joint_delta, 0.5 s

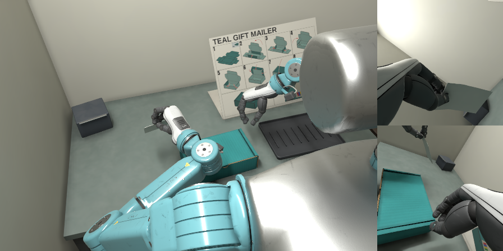R joints 73 9 -65 59 85 -59 -17, 565 41 966, -18 18 -97, 51 86 7, 9, tips 15 35 124, 21 58 125, 4 59 125. L joints 29 44 -48 126 -44 -92 62, 512 323 1048, 59 58 -57, -61 -15 -78, 0, tips 15 -40 124, 20 -51 125, 4 -52 124. Torso joints 342. Base. Camera -204 261 1666, 74 -2 -67, -10 -99 -7

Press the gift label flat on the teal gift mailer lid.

R500500500500500500500499t500500500i499499501m500500500 L487336408505347433413500t501493498i500506498m500504498 B500500500
